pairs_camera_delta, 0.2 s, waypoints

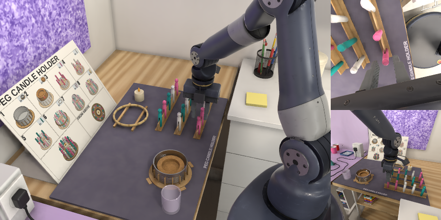R 115 15 1090, 0 80 60, 95 19 -24, 30. Base. Camera 1567, -1 -80 -60

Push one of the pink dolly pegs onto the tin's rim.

position x=-1 y=+18 z=+14 rotation rx=+0.0 ry=+0.0 rz=-0.1 | base forward=+0 left=+0 turn_left=+0.0
